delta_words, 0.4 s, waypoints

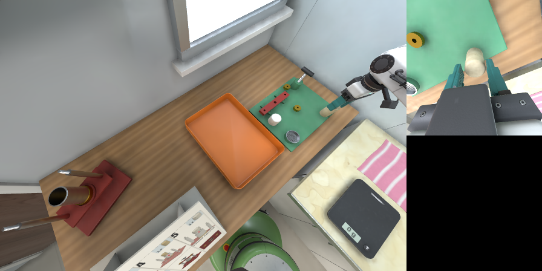R 567 489 327, 0 100 0, 95 0 31, 44. Base. Head -17 69. Camera 570, 0 93 36, 100 0 0

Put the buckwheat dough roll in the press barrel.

R up 4 tipaway 0 close 13 B500500500 E500500
